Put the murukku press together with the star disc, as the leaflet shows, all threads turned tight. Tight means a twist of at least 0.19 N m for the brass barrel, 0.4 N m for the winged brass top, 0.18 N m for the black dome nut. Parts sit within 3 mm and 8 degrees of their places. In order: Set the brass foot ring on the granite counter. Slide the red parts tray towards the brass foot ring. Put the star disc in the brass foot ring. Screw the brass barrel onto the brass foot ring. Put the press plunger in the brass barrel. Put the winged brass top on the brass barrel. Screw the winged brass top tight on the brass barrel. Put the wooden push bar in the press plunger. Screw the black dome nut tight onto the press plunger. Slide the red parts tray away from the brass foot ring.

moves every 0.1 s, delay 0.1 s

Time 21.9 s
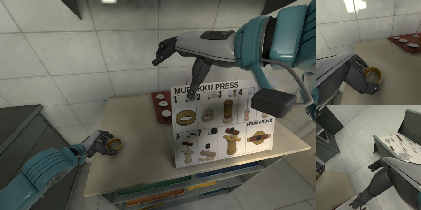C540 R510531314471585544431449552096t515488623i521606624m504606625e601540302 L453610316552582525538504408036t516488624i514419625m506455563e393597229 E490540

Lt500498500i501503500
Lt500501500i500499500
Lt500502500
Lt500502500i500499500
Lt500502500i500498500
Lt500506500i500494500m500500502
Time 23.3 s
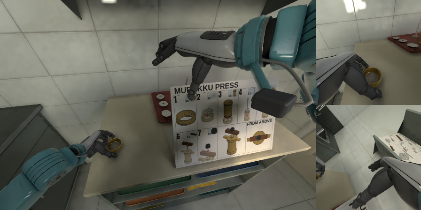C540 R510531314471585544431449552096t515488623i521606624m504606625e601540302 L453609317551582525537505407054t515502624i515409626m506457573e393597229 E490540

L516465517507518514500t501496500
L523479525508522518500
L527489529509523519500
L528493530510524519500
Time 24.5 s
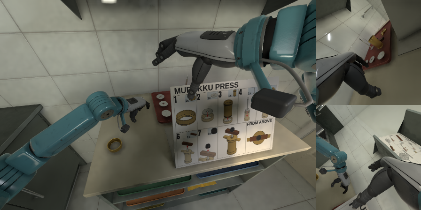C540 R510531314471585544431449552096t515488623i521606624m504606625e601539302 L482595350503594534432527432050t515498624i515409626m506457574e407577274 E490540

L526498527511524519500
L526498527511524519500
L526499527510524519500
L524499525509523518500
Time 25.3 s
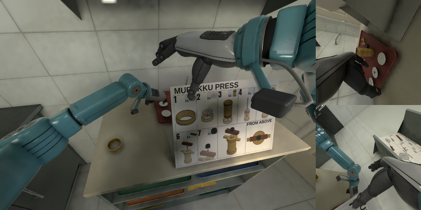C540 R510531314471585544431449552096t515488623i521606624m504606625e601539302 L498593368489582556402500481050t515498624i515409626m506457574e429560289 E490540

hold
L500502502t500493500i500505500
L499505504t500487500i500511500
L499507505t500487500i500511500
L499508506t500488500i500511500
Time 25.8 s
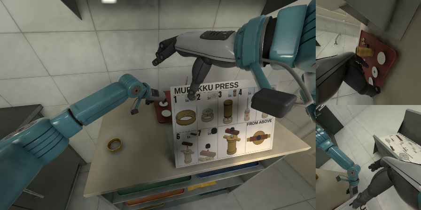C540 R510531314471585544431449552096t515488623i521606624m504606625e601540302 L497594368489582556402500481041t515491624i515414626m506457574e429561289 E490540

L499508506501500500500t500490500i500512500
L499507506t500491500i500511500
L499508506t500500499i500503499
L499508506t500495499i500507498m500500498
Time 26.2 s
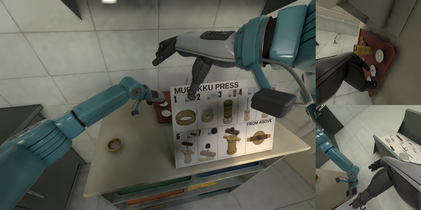C540 R510531314471585544431449552096t515488623i521606624m504606625e601539302 L497597371489582556402500481020t515478624i516429626m506457574e431562289 E490540

L499508506t500498500i500502500m500499500
L499508506t500498501m500500501
L499508505t500501501m500500501
L499508505t500495499i500505499m500500499
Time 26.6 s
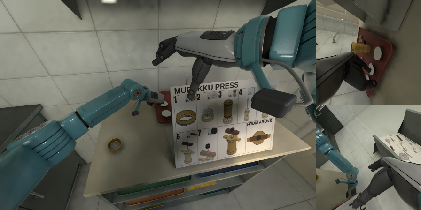C540 R510531314471585544431449552096t515488623i521606624m504606625e601539302 L497601373489582556402500481016t515475624i516432625m506456574e433563289 E490540

L499508505t500499500i499500500m499500500
L500509504
L500509503m500500501
L500509502i500499500
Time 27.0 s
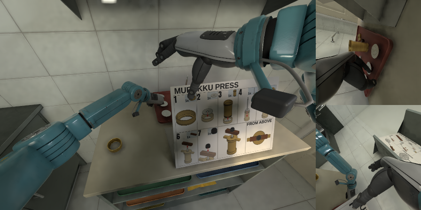C540 R510531314471585544431449552096t515488623i521606624m504606625e601539302 L496604375489582556402500481014t515474624i515433625m506457574e435564289 E490540

L500510501
L500510500
L500508500
hold
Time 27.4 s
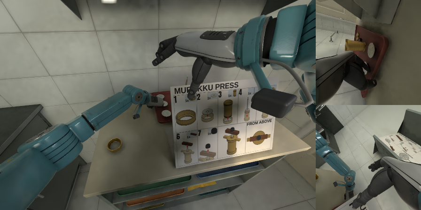C540 R510531314471585544431449552096t515488623i521606624m504606625e601539302 L496608376489582556402500481015t515475624i515432625m506457574e437566288 E490540

hold
hold
Lt500495500i500504500
hold
Lt500495500i500505500
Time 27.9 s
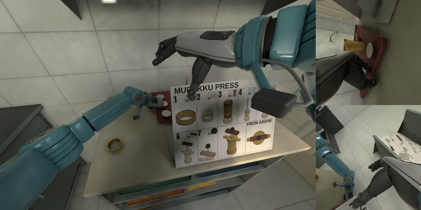C540 R510531314471585544431449552096t515488623i521606624m504606625e601539302 L496609376489582556402500481014t515473624i515433625m506457574e437566288 E490540

Lt500496500i500505500
Lt500496500i500505500
Lt500496500i501505500
Lt500496500i501505500
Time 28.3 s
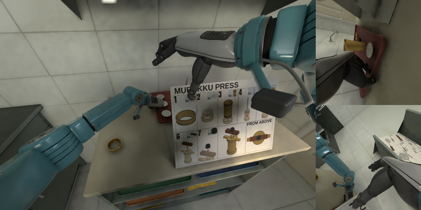C540 R510531314471585544431449552096t515488623i521606624m504606625e601539302 L496609376489582556402500481006t515468624i515438625m506457574e437566288 E490540

Lt500496500i501505500
Lt500496500i501505500
Lt500496500i501506500
hold
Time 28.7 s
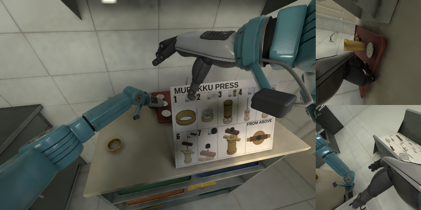C540 R510531314471585544431449552096t515488623i521606624m504606625e601540302 L496609376489582556402500481000t515463624i516444626m506457574e437566288 E490540

Lt500491497i501509496m500500499
Lt502483493i503517492m500500497
Lt501486494i502514493
Lt500489495i500511495m500500497
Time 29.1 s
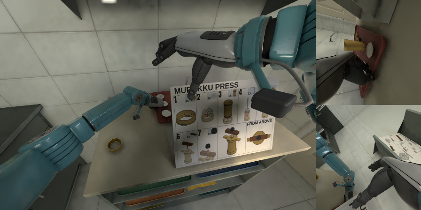C540 R510531314471585544431449552096t515488623i521606624m504606625e601540302 L496609376489582557402500481000t516461624i519448625m506456573e437566288 E490540

Lt499486494i499512494m500500497
Lt501488496i502510496m500500497
Lt501490497i501508497m500500497
Lm500500497
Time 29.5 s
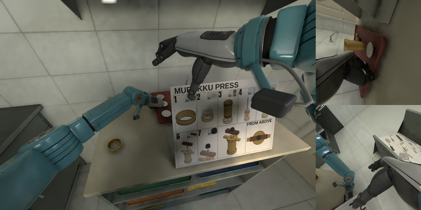C540 R510531314471585544431449552096t515488623i521606624m504606625e601540302 L496609376489582556402500481000t516461624i517448625m506456570e437566288 E490540

L499501500t501486495i502513495m500500497
L494501499t500490496i501509496m500500497
L487501498m500500497
L482501497t500489496i501513495m500499498
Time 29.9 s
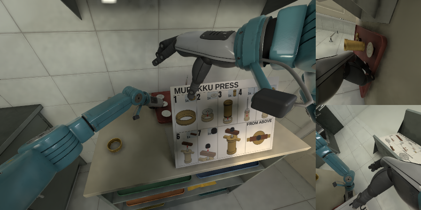C540 R510531314471585544431449552096t515488623i521606624m504606625e601540302 L496609376489582556402500481000t516460624i518447625m506456566e436566288 E490540

L479500497t502487495i503516493m500499498
L478500496t502485494i503519492e478500496
L475500496t502482492i504521490
L471501496t502480491i504523489
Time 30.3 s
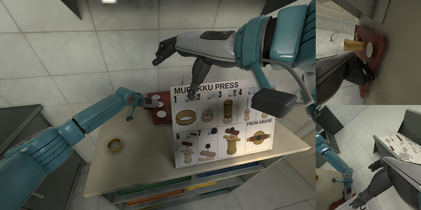C540 R510531314471585544431449552096t515488623i521606624m504606625e601540302 L488609374489582556402501481000t516459623i518447625m506455563e428567287 E490540

L468502495t500478490i502523488
L465501494t502479490
L462501493
L458501493
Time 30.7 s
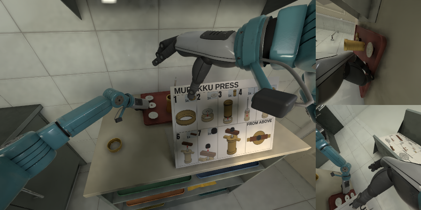C540 R510531314471585544431449552096t515488623i521606624m504606625e601540302 L478609372489582556402501481000t515459623i517447625m506455563e418568283 E490540

L455501492
L453501492
L451501492
L450501491e471497481
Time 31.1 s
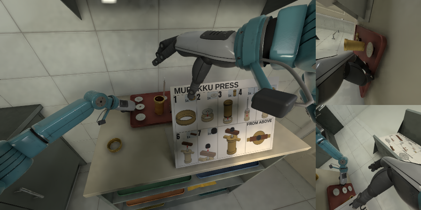C540 R510531314471585544431449552096t515488623i521606624m504606625e601540302 L459609368490582557402501481000t516459623i517447625m506455563e406569277 E490540

L449501491e472496481
L449501491e475497481
L450501491e479498481
L451501491e482498482
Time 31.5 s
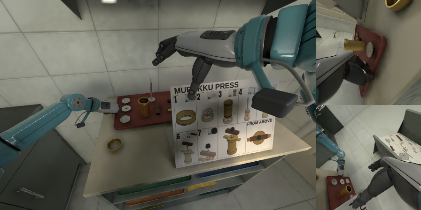C540 R510531314471585544431449552096t515488623i521606624m504606625e601539302 L442609365490582557402501481000t516459623i517447625m506455563e394568269 E490540

L453501492e484498484
L457501493e487498486
L460501493e489498488
L464501493e491497490
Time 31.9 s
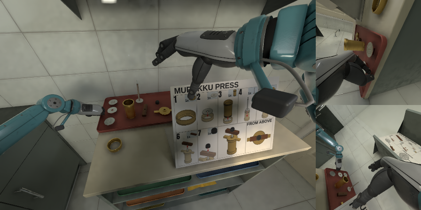C540 R510531314471585544431449552096t515488623i521606624m504606625e601539302 L421609361490582556402501481000t516459623i517447625m506455563e388568263 E490540

L467500494t502482492i504520490
L472500495t501489496i502513494
L475500496t501491497i502511495
L478500496t501492498i502510496
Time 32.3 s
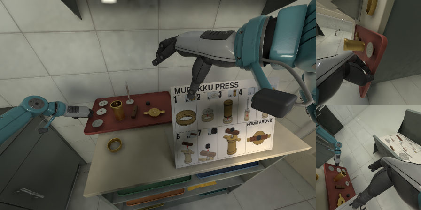C540 R510531314471585544431449552096t515488623i521606624m504606625e601539302 L407610358490582556402501481000t516459623i517447625m506455563e385567259 E490540

L480500496t501491497i502512496
L482500496t501492497i502511496
L484501497t501490496i502514494
L489501498t502487495i503516493
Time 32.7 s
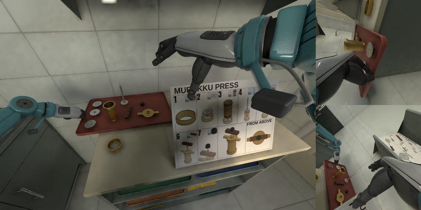C540 R510531314471585544431449552096t515488623i521606624m504606625e601540302 L399609357490582556402501481000t515460623i516447625m506455563e383567258 E490540

Lt502484494i503518492
Lt502482492i504520490
Lt502480491i503522489
Lt501479490i502523488
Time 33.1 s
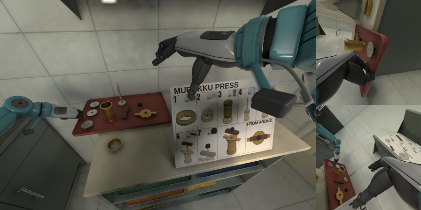C540 R510531314471585544431449552096t515488623i521606624m504606625e601540302 L396609356490582557402501481000t517459623i519447625m506455563e383566257 E490540

Lt501489496i502512495
Lt501500500i501501500
Lt501501500i501499500
Lt501502500i501499500
Lt501502500i501499500
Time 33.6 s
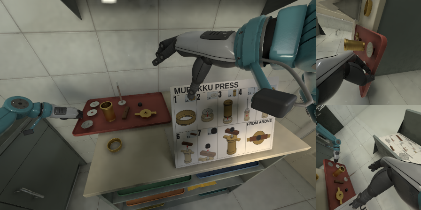C540 R510531314471585544431449552096t515488623i521606624m504606625e601540302 L396609356489582556402500481000t516460624i517445626m506455563e383566257 E490540

Lt501503500i501498500
Lt500509501i500490500m500501504
Lt499515501i499482499m500501506
L501502500500500500500t499519501i498474499m500500506
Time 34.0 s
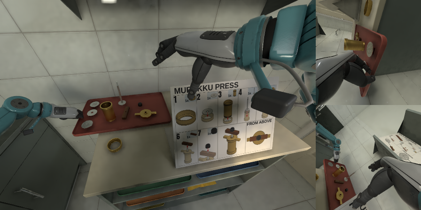C540 R510531314471585544431449552096t515488623i521606624m504606625e601540302 L396609356489582557402500481001t517465624i518443625m506456564e383566257 E490540

Lt499519500i497470498m500500506
Lt499519500i497470497m500500506
Lt499516500
Li499488499
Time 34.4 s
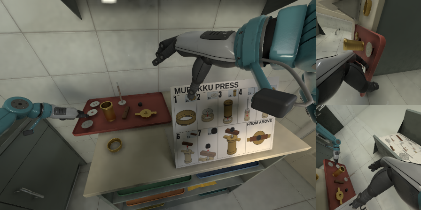C540 R510531314471585544431449552096t515488623i521606624m504606625e601539302 L396610356489582556402500481039t515488625i515411623m506456572e383567257 E490540

L501500501i500503502
Li501509503
Li501510503
Li500508502
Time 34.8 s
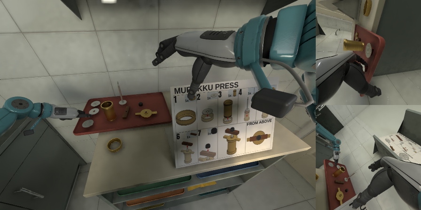C540 R510531314471585544431449552096t515488623i521606624m504606625e601539302 L396610356489582557402500481053t515498625i515403624m506456574e383567257 E490540

hold
L500494501i500505501
L499485501
L499473501
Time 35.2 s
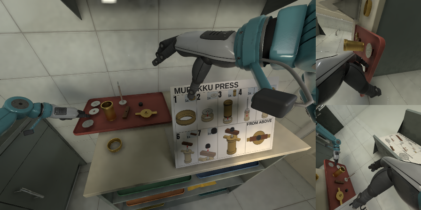C540 R510531314471585544431449552096t515488623i521606624m504606625e601539302 L396609356489582556402500481050t515498625i516410626m506456574e383566257 E490540

L500466500i499499500
L505467496496497496500i499497499
L513478489488492487500i500497499e495488498
L519486484483487481500
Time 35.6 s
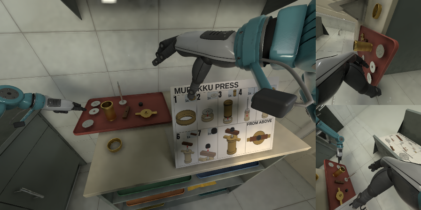C540 R510531314471585544431449552096t515488623i521606624m504606625e601539302 L397596356490583555402502479050t515498625i515411626m506456574e381562257 E490540

L520489482481486479500
L520489482481486479500
L520490482481486479500
L520491482481486479500
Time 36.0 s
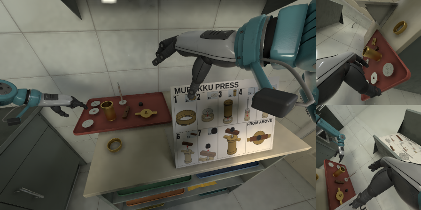C540 R510531314471585544431449552096t515488623i521606624m504606625e601539302 L405591348507595531412521458051t515498625i515409625m506456574e379559255 E490540

L519494482481486478500
L520497482481486478500
L519500482481486479500
L519504481481486479500e493504483
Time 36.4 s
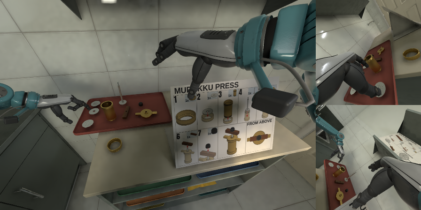C540 R510531314471585544431449552096t515488623i521606624m504606625e601539302 L414589340529595512428530437051t515498625i515409625m506456574e377560251 E490540

L519509481482486479500e493505481
L520513481482486478500e494508480
L520518481481486478500
L519521480481486479500
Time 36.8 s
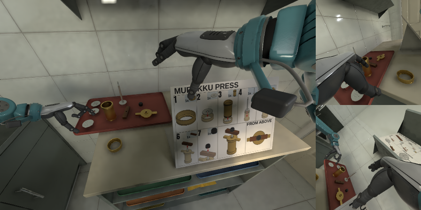C540 R510531314471585544431449552096t515488623i521606624m504606625e601540302 L424591331559580495456527414051t515498625i515409625m506456574e374563243 E490540

R500500500 L519523480481486479500
L520524479482486479500
L520525479482486479500
L516520484486489484500
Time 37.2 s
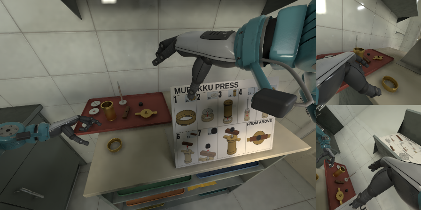C540 R510531314471585544431449552096t515488623i521606624m504606625e601540302 L433600322582556491481511402051t515498625i515409625m506456574e373567234 E490540

L508510492492495492500
L502503498
hold
hold
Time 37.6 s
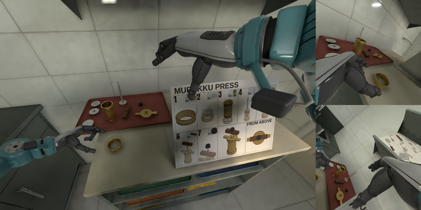C540 R510531314471585544431449552096t515488623i521606624m504606625e601540302 L438604318590542492492500400051t515498625i515409625m506456574e373570230 E490540

hold
hold
L502500501 B500501500
L503500501 B500503500
L503500501 B500504500
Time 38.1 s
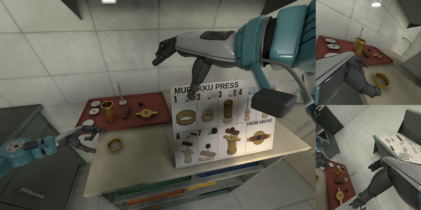C540 R510531314471585544431449552096t515488623i521606624m504606625e601540302 L438604318590542492491500400051t515498625i515409625m506456574e373570230 E490540

L504500500 B500504500
L506500501 B500505500
L507500501 B500506500
L507500501 B500507500
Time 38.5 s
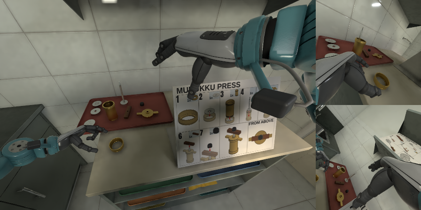C540 R510531314471585544431449552096t515488623i521606624m504606625e601540302 L440604319590543492491500400051t515498625i515409625m506456574e373570231 E490540

L507500501 B500508500
L509500502 B500508500
L510500502 B500509500
L511500502 B500510500
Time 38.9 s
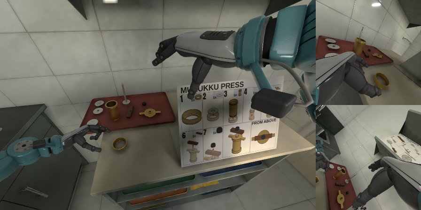C540 R510531314471585544431449552096t515488623i521606624m504606625e601540302 L443604319590542492491500400051t515498625i515409625m506456574e374571232 E490540

L511500502e501499506 B500511500
L511500502e501499506 B500512500
L512500503e502500506 B500513500
L513500502e502501507 B500513500
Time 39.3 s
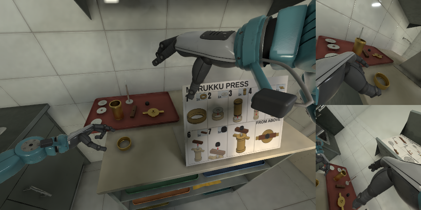C540 R510531314471585544431449552096t515488623i521606624m504606625e601540302 L448604320590542492491500400051t515498625i515409625m506456574e375571235 E490540

L514500502e502501507 B500513500
L515500503e503501508 B500514500
L515499503e504501509 B500515500
L515500503e503500509 B499515500
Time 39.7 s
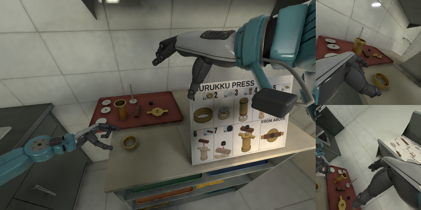C540 R510531314471585544431449552096t515488623i521606624m504606625e601539302 L454604321590542492491500400051t515498625i515409625m506456574e376571238 E490540

L516500503e503500510 B499516500
L517500503e504500510 B500516500
L517500503e504499511 B500516500
L517500503e504498512 B500516500
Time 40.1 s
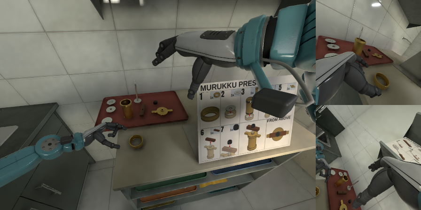C540 R510531314471585544431449552096t515488623i521606624m504606625e602540302 L461604323590542492491500400051t515498625i515409625m506456574e378572242 E490540

L518500503e504497513 B500517500
L517500504e505496513 B500517500
L517500504e505496514 B500517500
L518500503e505494515 B500517500
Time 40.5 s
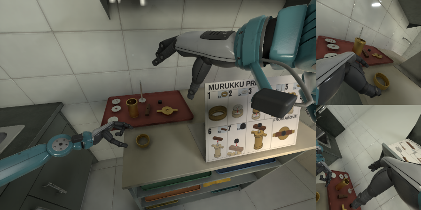C540 R510531314471585544431449552096t515488623i521606624m504606625e601539302 L468604324590542492491500400051t515498625i515409625m506456574e379571247 E490540

L518500503e505492516 B500518500
L517499503e506490517 B500518500
L517500503e506488518 B500517500
L518500503e508484521 B499517500
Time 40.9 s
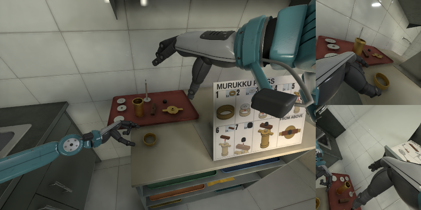C540 R510531314471585544431449552096t515488623i521606624m504606625e602539302 L476604325590542492491500400051t515498625i515409625m506456574e383568254 E490540

L518500504e508479525 B499517500
L517499503501500499500e511477525 B500516500
L516500503e512477524 B500516500
L516501504e513480521 B500516500
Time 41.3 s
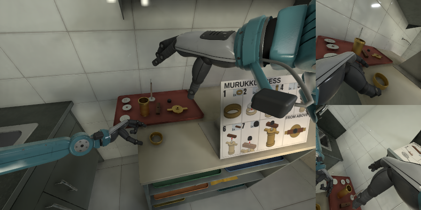C540 R510531314471585544431449552096t515488623i521606624m504606625e602539302 L484604327591541492491501400051t515498625i515409625m506456574e386560264 E490540

L515500503500500501500e514484519 B500516500
L515500503 B500515500
L515500503 B500515500
L515500503 B500514500
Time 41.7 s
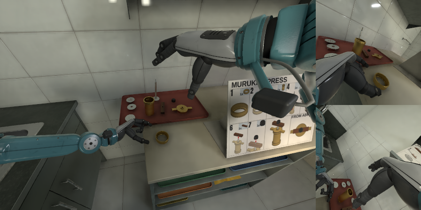C540 R510531314471585544431449552096t515488623i521606624m504606625e602539302 L490604328590542492491501400051t515498625i515409625m506456574e392553271 E490540

L514500502 B500514500
L513500503 B500513500
L512501503 B500512499
L512500502 B500511500
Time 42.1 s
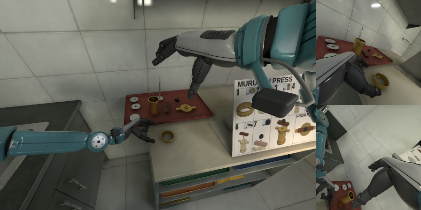C540 R510531314471585544431449552096t515488623i521606624m504606625e601539302 L496604329590542492491501400051t515498625i515409625m506456574e397551276 E490540

L512500502 B500511500
L510500502 B500510500
L509500502 B500510500
L509500502 B500509500
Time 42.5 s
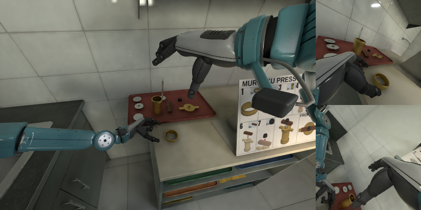C540 R510531314471585544431449552096t515488623i521606624m504606625e601539302 L501604330590542492491501400051t515498625i515409625m506456574e401550280 E490540

L508500501 B499508500
L507500501 B499507500
L507500501 B500506500
L506500501 B500505500
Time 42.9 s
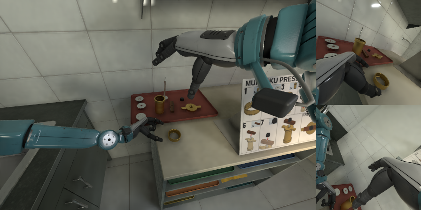C540 R510531314471585544431449552096t515488623i521606624m504606625e601539302 L504604331590542492491501400051t515498625i515409625m506456574e404549282 E490540

L504500501 B500504500
L503500500 B500503500
L502500500
L502500501 B500501500
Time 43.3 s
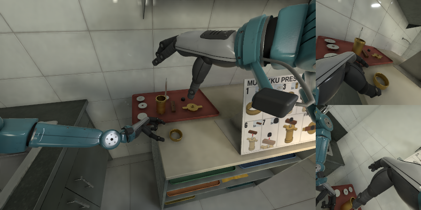C540 R510531314471585544431449552096t515488623i521606624m504606625e601539302 L506604331590542492491501400051t515498625i515409625m506456574e405548283 E490540

hold
hold
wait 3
Ri499500500m500490500
Ri497500500m500466493
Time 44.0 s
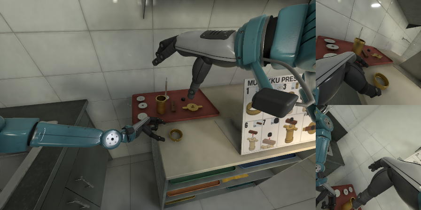C540 R510531314471585544431449552096t515488623i521606624m504606625e601539302 L506604331590542492491501400051t515498625i515409625m506456574e406548283 E490540

Ri495500500m501446471
Ri495500500m502452457
Rm502475463
hold
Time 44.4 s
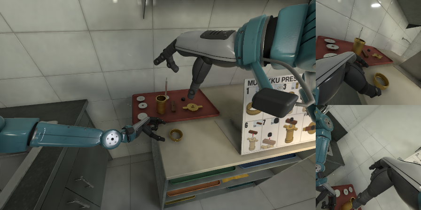C540 R510531314471585544431449552075t515488623i516605624m505551597e601539302 L506604331590542492491501400051t515498625i515409625m506456574e406548283 E490540

Rm500498493
Rm500500495
Rm500500496
R499500501t500502501i500494502
